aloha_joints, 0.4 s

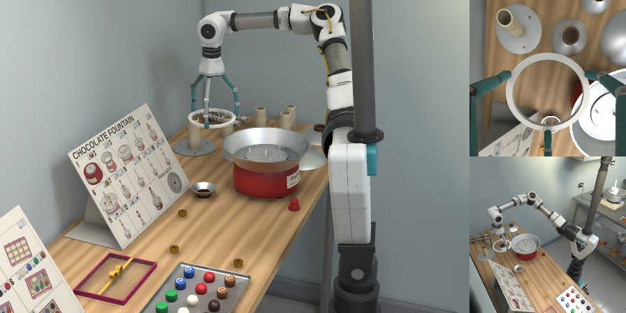R joints -11 123 6 81 -57 82 25, 507 -519 191, 1 -1 -100, -87 49 -1, 149, tips 0 -81 200, 71 41 200, -70 41 200. Torso joints 271. Base. Camera 8 1685 1078, 17 -89 -42, -98 -19 0
[-0.192, 2.154, 0.098, 1.413, -0.991, 1.430, 0.434, 0.85, 0.000, -0.081, 0.200, 0.071, 0.041, 0.200, -0.070, 0.041, 0.200, 0.271, 0.000, 0.000, 0.000]

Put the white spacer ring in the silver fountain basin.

[0.277, 2.100, -0.203, 1.733, -1.068, 1.487, 0.903, 0.77, 0.000, -0.070, 0.202, 0.056, 0.032, 0.203, -0.055, 0.031, 0.202, 0.271, 0.000, 0.000, 0.000]
